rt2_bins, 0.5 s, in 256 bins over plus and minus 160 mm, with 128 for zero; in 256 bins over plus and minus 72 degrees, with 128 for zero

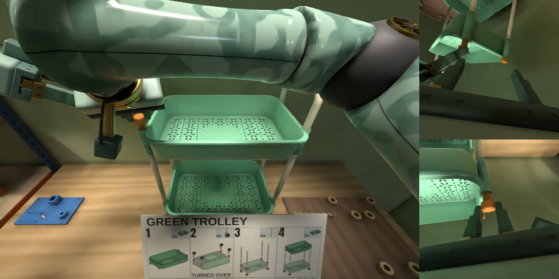R 438 151 1253, 66 21 -72, -30 95 0, 24. L 454 245 1290, 45 -68 -58, 83 55 0, 84. Base. Head 0 38. Camera 142 0 1417, 79 0 -61, 0 -100 0

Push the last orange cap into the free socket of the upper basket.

0 129 128 110 128 128 128 223 128 128 128 128 128 128 60 128 128 128 128 128
